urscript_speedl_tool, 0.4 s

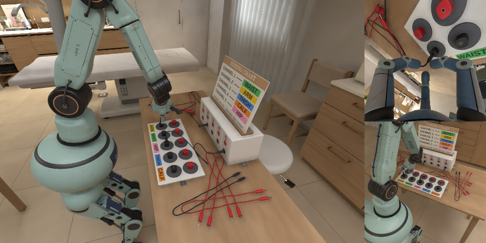R -109 512 799, -5 85 53, -84 25 -48, 21, tips 0 -18 133, 16 9 133, -16 10 132. Base. Camera 612, -1 57 82, 100 2 0

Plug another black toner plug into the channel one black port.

speedl(in_tool([-0.018, -0.087, -0.008, 0.48, 0.18, 1.02]), a=5)
rq_move(218)
set_thumb([0.000, 0.000, 0.000])
set_index([0.000, 0.000, 0.000])
set_middle([0.000, 0.000, 0.000])
set_base([0.000, 0.000, 0.000])
